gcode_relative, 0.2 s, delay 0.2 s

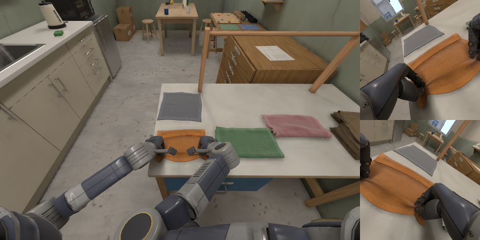R 448 -96 818, 5 15 -99, 100 0 5, 0, tips 16 39 125, 22 53 127, 2 50 125, -13 47 122, -28 49 109. L 447 84 818, 5 -16 -99, -100 0 -5, 0, tips 16 -37 124, 21 -52 126, 6 -51 125, -13 -47 122, -28 -49 110. Base. Head 0 48. Camera 109 2 1420, 67 0 -74, 0 -100 0

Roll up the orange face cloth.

T1 G91 G1 X0.1 Y-1.0 Z0.9
